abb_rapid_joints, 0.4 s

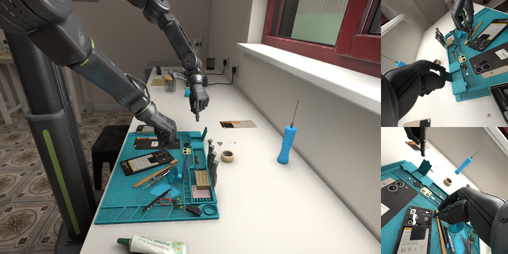R joints -10 60 -57 107 -25 -45 104, 273 -289 828, -1 6 -100, 98 -19 -2, 1, tips 11 32 104, 20 47 106, 5 44 104, -8 34 52, -18 34 47. L joints 58 -2 -120 53 113 -18 -45, 421 -119 842, -6 0 -100, -13 99 1, 0, tips 28 -65 79, 24 -89 104, 5 -33 54, -8 -32 49, -18 -31 46. Torso joints 924. Base. Camera 189 -866 1180, 24 86 -45, 96 -26 2
T_ROB_R: MoveAbsJ [-10.1,60.2,-57.4,107.4,-24.7,-45.2,103.6], vmax, fine, tool0;
T_ROB_R: g_MoveTo 0.6;
T_ROB_R: Set_thumb [10.9,32.5,104.4];
T_ROB_R: Set_index [20.5,47.1,105.6];
T_ROB_R: Set_middle [4.7,44.2,104.4];
T_ROB_R: Set_ring [-7.9,33.8,52.1];
T_ROB_R: Set_little [-18.2,33.6,46.9];
T_ROB_L: MoveAbsJ [58.3,-2.3,-119.9,52.8,113.5,-18.4,-44.9], vmax, fine, tool0;
T_ROB_L: g_MoveTo 0.0;
T_ROB_L: Set_thumb [27.7,-65.2,79.1];
T_ROB_L: Set_index [23.6,-89.1,104.2];
T_ROB_L: Set_middle [4.6,-33.4,53.7];
T_ROB_L: Set_ring [-7.9,-31.7,49.4];
T_ROB_L: Set_little [-18.2,-31.3,46.2];
Set_torso [924.3];
Set_base [0.0,0.0,0.0];

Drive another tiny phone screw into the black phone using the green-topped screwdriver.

T_ROB_R: MoveAbsJ [-10.1,61.6,-57.3,109.3,-23.8,-45.6,103.0], vmax, fine, tool0;
T_ROB_R: g_MoveTo 0.0;
T_ROB_R: Set_thumb [12.0,36.2,103.5];
T_ROB_R: Set_index [19.5,43.7,104.7];
T_ROB_R: Set_middle [4.8,44.1,104.5];
T_ROB_R: Set_ring [-7.9,33.9,52.0];
T_ROB_R: Set_little [-18.0,33.7,46.8];
T_ROB_L: MoveAbsJ [58.3,-2.2,-119.9,52.9,113.5,-18.4,-44.9], vmax, fine, tool0;
T_ROB_L: Set_thumb [27.7,-65.3,78.9];
T_ROB_L: Set_index [24.0,-92.3,102.3];
T_ROB_L: Set_middle [4.6,-33.4,53.6];
T_ROB_L: Set_ring [-7.9,-31.8,49.3];
T_ROB_L: Set_little [-18.1,-31.3,46.1];
